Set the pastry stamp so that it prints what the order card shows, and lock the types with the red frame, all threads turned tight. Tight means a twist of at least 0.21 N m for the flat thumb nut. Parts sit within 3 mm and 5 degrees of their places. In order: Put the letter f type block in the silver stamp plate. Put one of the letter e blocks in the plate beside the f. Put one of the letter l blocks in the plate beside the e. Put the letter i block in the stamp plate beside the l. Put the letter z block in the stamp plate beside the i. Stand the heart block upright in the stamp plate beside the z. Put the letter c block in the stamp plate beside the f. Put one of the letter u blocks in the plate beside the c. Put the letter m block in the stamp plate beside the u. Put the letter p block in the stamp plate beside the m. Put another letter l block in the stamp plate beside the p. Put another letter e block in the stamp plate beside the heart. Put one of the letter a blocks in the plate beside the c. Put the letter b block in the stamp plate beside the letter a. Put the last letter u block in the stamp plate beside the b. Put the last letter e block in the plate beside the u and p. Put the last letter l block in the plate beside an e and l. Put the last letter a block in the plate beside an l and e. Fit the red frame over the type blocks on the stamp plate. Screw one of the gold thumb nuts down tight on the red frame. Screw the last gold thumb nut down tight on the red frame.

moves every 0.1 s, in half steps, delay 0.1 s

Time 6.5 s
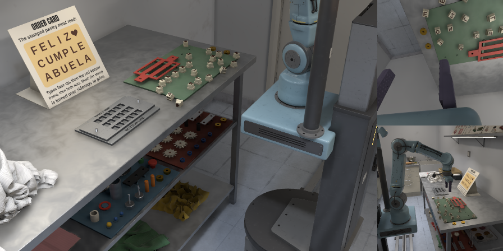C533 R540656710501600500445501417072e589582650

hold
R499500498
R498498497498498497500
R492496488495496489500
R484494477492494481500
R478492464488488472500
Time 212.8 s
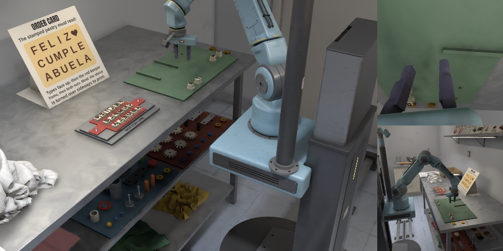C533 R495710698500600500404500527038e541609655

R566500610501494502500
R568500609500492500500
R568502609500492500500
R566502607500492500500e536550553
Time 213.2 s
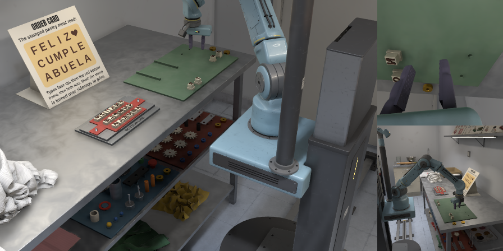C533 R510710722499600499402500521038e549617666

R557506594502494499500e531550549
R547510579502494499500
R531518552
R518526529
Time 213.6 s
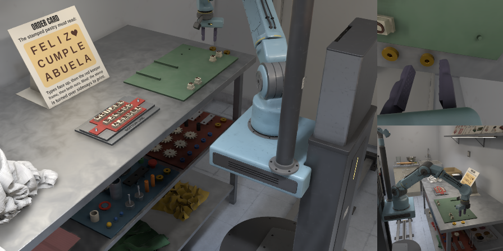C533 R522711741500600499401500516038e554627676

R508524512501500502500
R502518503
R499510498
R497504499
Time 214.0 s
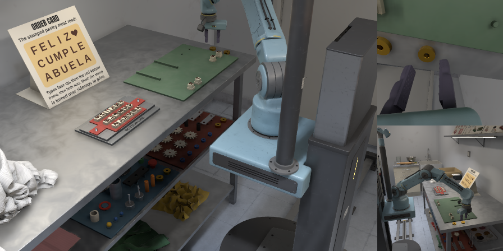C533 R523716743499600500401499516038e555630677

hold
hold
R504506499
R506512498
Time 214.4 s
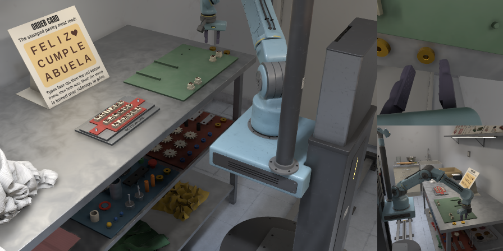C533 R523717743499600500401499516038e555630677

R506518498
R503522501499498498500
R503524501
R502522499500500500496
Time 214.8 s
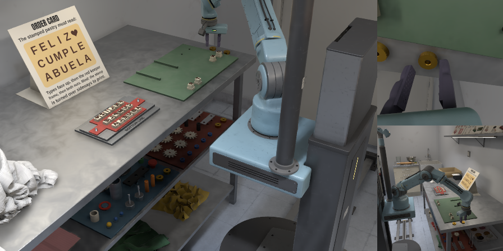C533 R524721743500600499401500515038e555632679

R503514498
R504508499
hold
R503500501
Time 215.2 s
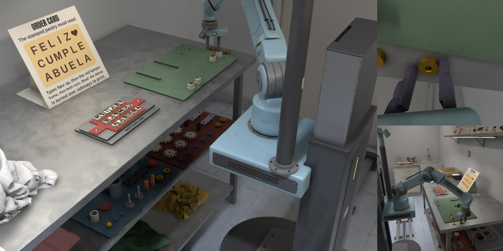C533 R525723743500600499401500516034e555633679

R500498500500500500482
R500500500
hold
hold
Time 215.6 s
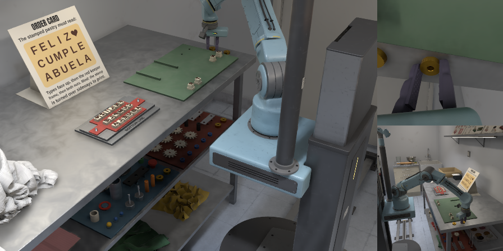C533 R525723743500600499401500516025e555633679

hold
hold
R500488500
R500474500
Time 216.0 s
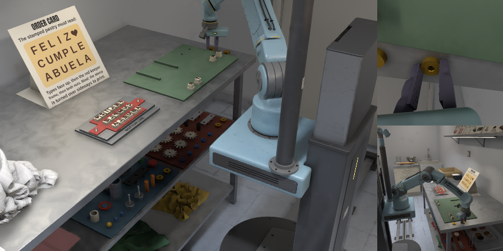C533 R525723743500600499401500516025e555632679

R499458498500498500500
R497448495500494500500
R488448479500480500500
R477456460500462500500
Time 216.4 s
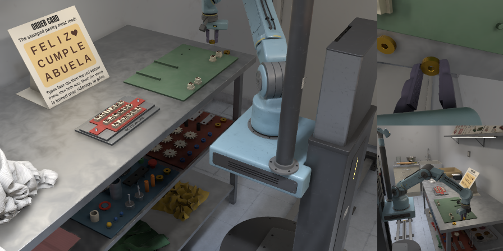C533 R523711740500600499400500505025e556626675

R464470437501440502500
R454486420501422502500e508458470
R448496410500412500500e507464471
R445500402500406500500e500468471
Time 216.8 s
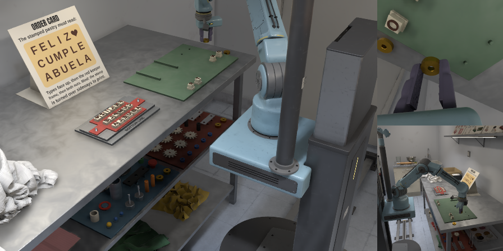C533 R514708725500600500411499455025e557617668

R442500399501404502500e498470472
R444500400501404502500e496474476
R445498402500404500500e491480480
R443500403500406500500e488486482
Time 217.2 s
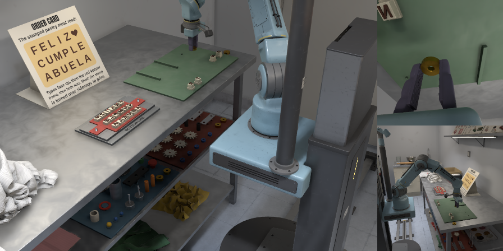C533 R502709703500600500464500407025e555612663

R442500402501406502500e484488484
R444500400501404502500e481492486
R445498402500404500500
R444500400500404500500
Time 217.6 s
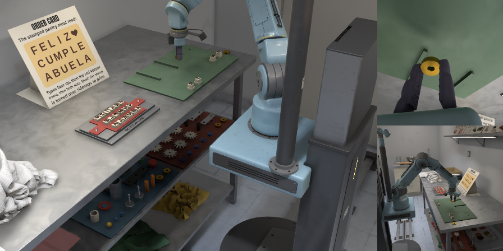C533 R489708682500600500536500407025e551610660

R444500400498404501500
R444500400498404501500
R445500402501406502500e462510497
R445500402501406502500
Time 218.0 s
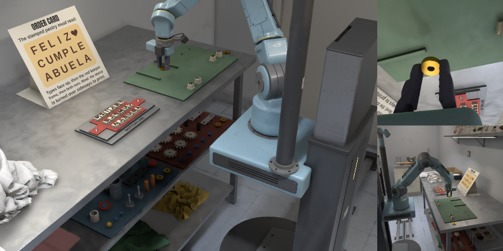C533 R476709660500600500589501455025e543611658

R444500405500406500500
R445500402500406500500
R447500405498408501500
R451500415500416500500
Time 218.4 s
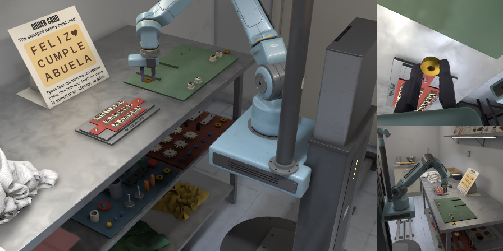C533 R464708639500600500597500525025e531614656

R460504431500434500500e453522491
R472506449500452500500e466520497
R486514476498474501500e478516500
R493518490498490501500e485512503
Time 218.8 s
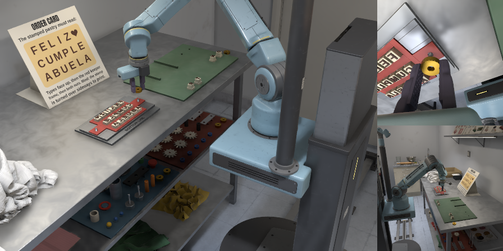C533 R458710627500600500581500559025e522618654

R499518498
R500514500
R500508500
hold
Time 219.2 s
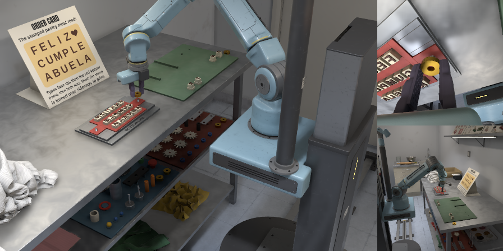C533 R457713627500600500580501560025e521620655

hold
hold
R502502496503500501500
R503506493
R501508494503500501500
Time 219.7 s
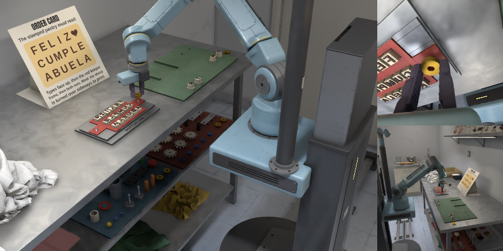C533 R458714626499600501580500560025e520620654

R502508499
R502508499
R500508500
R500508500
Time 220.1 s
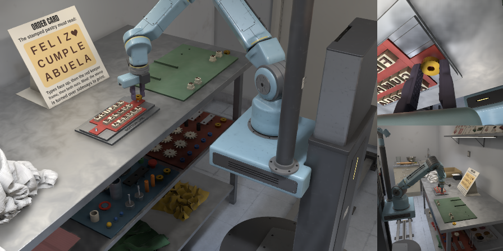C533 R458716626499600502580500560025e519620654

R500508500
R500508500
hold
hold
R502504496502544499500e489468456
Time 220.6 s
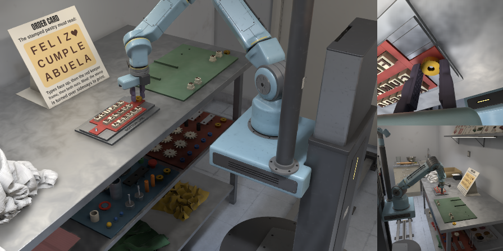C533 R458717626499600501580500560025e519621654

R504502492502590499500e482444418
R502500489502606499500e483454426
R500500490500608500500e488474450
R498500489500608500500
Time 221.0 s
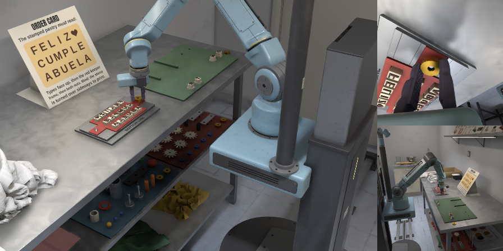C533 R458717624500600501600500491025e516611640

R495500489501610497500
R492500491501612497500
R490500492502612499500
R488500494500612500500
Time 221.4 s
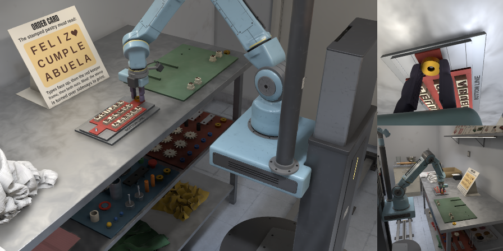C533 R457717621501600501560500420025e513609632

R488500496500612500500
R486500500502612499500
R487500502500610500500e486498473
R486500505500610500500e487500475
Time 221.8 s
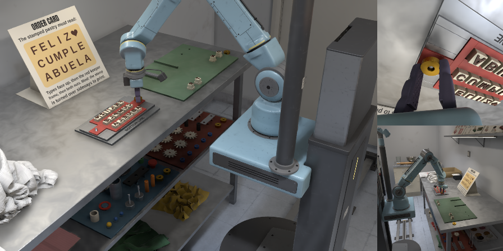C533 R455717621501600500490500401025e510607625

R487500506500610500500e488500472
R488500508500612500500
R491500511499610498500
R492500513499612498500
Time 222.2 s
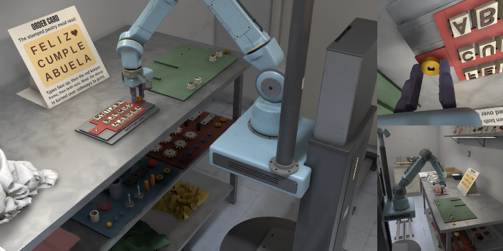C533 R453717622500600498419499441025e508607618

R495500513500612500500
R497500514502612499500
R499500513502610499500
R502500513502610499500
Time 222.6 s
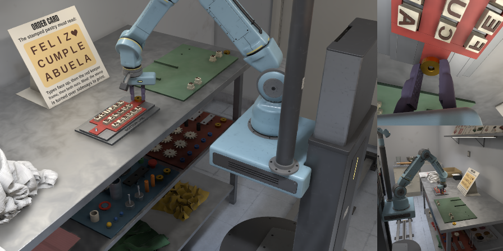C533 R452717624500600498402500522025e506606610

R504500512500612500500
R505500511500610500500e494498470
R506500508500610500500e493500468
R507500507500612500500e493500461
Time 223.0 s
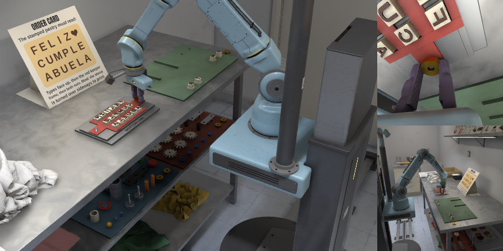C533 R454717627499600499461500592025e504606603

R508500504500608500500e492502460
R504500502500574500500
R499500503500530500500
hold
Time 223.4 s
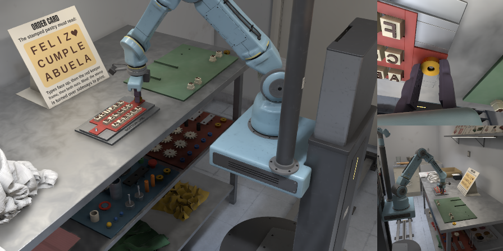C533 R456717627499600500513500599025e503606597

hold
R500500500500500500500
hold
hold
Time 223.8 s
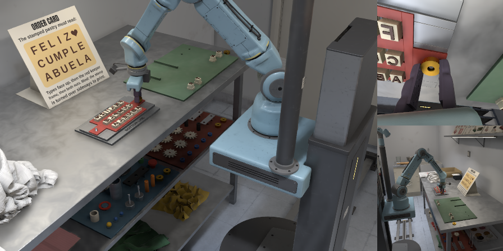C533 R456717627499600500514500599025e503606597

hold
R500500500500500500510
hold
hold
hold
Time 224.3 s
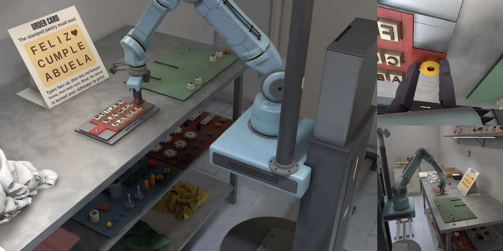C533 R456717627499600500514500599035e503606597

R498500501500488500500
R492500503501448502500
R487500506501408502500
R487500502500390500500
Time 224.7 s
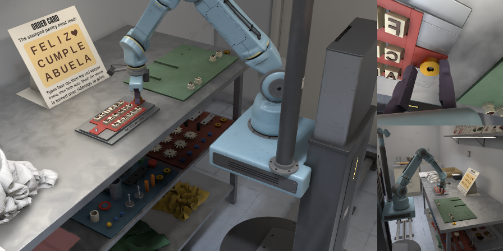C533 R454717628498600500467500594035e504606601

R487500495500390500500
R488500489500390500500
R489500488500390500500
R493500486500390500500
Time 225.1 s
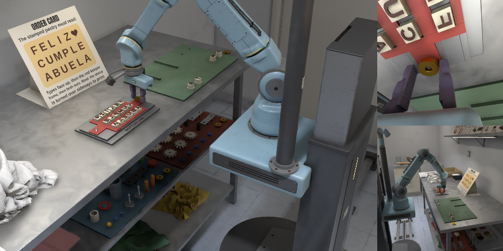C533 R452717626499600499412500547035e505606609

R497500485500390500500e508504536
R499500484500388500500e509504538
R501500484500390500500
R506500484500392500500
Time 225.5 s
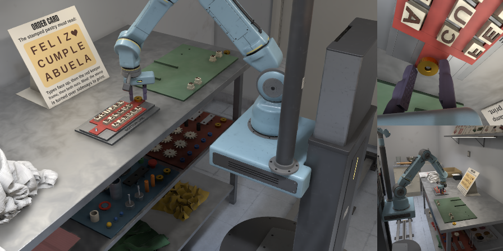C533 R452717622500600499410500455035e507607616

R510502486500390500500
R512502489500390500500
R513500491500390500500
R515500494500390500500
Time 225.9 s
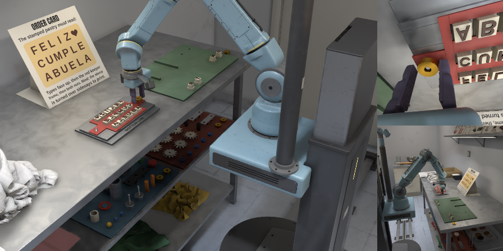C533 R454717620501600499464500407035e509607622

R516500499500390500500
R517500503498390501500
R516500506498390501500e517506542
R515500507500390500500e517508542
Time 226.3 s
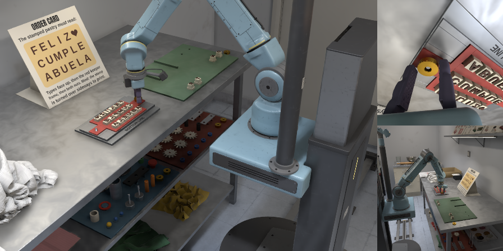C533 R458717620501600501555500416035e512608630

R511500509500390500500
R509500513498392501500
R507500514498392501500
R505500514500394500500
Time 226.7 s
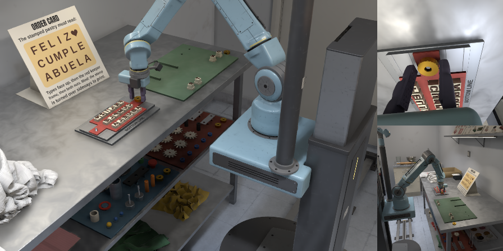C533 R460717623501600502599500484035e516610638

R500502514500396500500
R497502517498398501500e513524547
R496500515498400501500e513526547
R493500507500430500500e505518528
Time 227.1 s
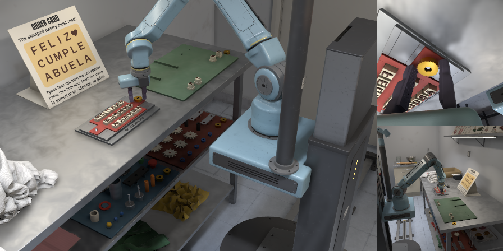C533 R459717626500600501587500549035e518615647

R492500498500470500481e497508507
R495500496
hold
hold
